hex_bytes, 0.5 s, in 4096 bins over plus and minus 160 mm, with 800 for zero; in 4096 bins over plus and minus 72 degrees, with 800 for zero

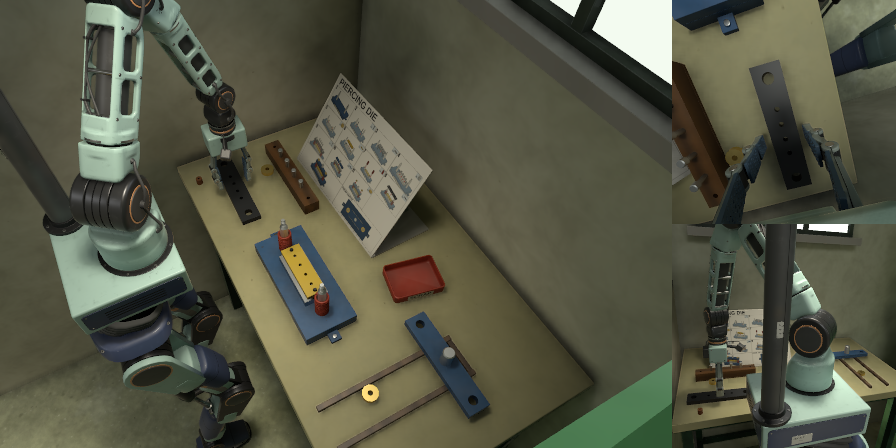R -259 1044 933, 0 100 0, -89 0 -45, 65. Base. Camera 1099, 1 80 60, 100 -2 0

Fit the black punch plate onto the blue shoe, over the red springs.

7FC7F68E4800800800882800800800
